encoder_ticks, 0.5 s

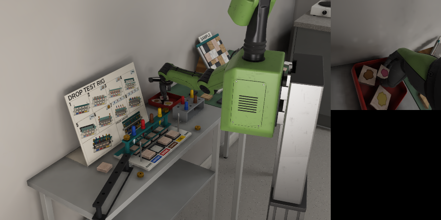R joints 37 39 42 -59 48, 538 -636 11, -4 -7 -100, 39 -92 5, 39, tips 14 21 124, 23 75 126, 6 75 125, -10 43 56. Torso joints 767. Base. Camera -54 1209 972, 27 -84 -47, -95 -30 0
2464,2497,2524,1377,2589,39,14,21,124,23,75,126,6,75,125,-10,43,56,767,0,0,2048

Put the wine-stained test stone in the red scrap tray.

2464,2497,2526,1376,2590,45,14,18,124,24,77,126,6,78,125,-10,42,56,767,0,0,2048
